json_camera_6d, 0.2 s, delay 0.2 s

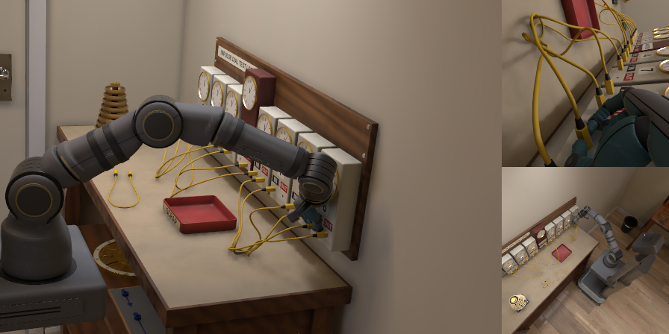R 137 132 1659, 35 80 49, -42 -33 84, 2, tips 16 31 90, 15 54 91, 5 38 52. Base. Camera 760, 9 -94 -33
{"arm": {"position": [0.137, 0.132, 1.659], "rotation": [-0.836, 0.504, -0.219, -0.422, -0.334, 0.842], "gripper": 0.002, "thumb": [0.016, 0.031, 0.090], "index": [0.015, 0.054, 0.091], "middle": [0.005, 0.038, 0.052]}, "base": [0.000, 0.000, 0.000]}

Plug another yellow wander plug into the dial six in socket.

{"arm": {"position": [0.137, 0.132, 1.659], "rotation": [-0.836, 0.503, -0.220, -0.423, -0.334, 0.843], "gripper": 0.013, "thumb": [0.015, 0.023, 0.091], "index": [0.014, 0.059, 0.091], "middle": [0.005, 0.038, 0.058]}, "base": [0.000, 0.000, 0.000]}
